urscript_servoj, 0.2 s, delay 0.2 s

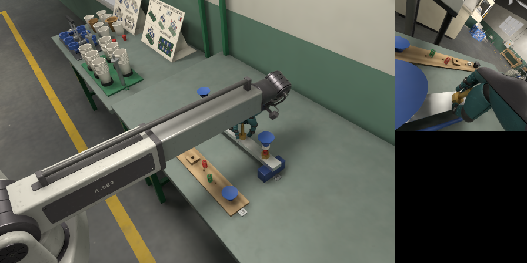R joints -17 85 321 25 -113 -135, 704 261 84, -1 -1 -100, -91 41 0, 26, tips 15 27 122, 24 67 123, 6 68 123, -8 31 78, -18 32 70. Torso joints 706. Base. Camera 396 -449 862, 14 71 -69, 94 -32 -13
servoj([-0.2918, 1.4816, 0.321, 0.4369, -1.9718, -2.3572])
rq_move(184)
set_thumb([0.015, 0.027, 0.122])
set_index([0.024, 0.067, 0.123])
set_middle([0.006, 0.068, 0.123])
set_ring([-0.008, 0.031, 0.078])
set_little([-0.018, 0.032, 0.070])
set_torso([0.706])
set_base([0.000, 0.000, 0.0000])

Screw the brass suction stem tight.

servoj([-0.2411, 1.4768, 0.281, 0.5941, -1.7409, -1.9462])
rq_move(235)
set_thumb([0.016, 0.040, 0.118])
set_index([0.023, 0.056, 0.121])
set_middle([0.006, 0.060, 0.120])
set_ring([-0.008, 0.031, 0.076])
set_little([-0.017, 0.032, 0.069])
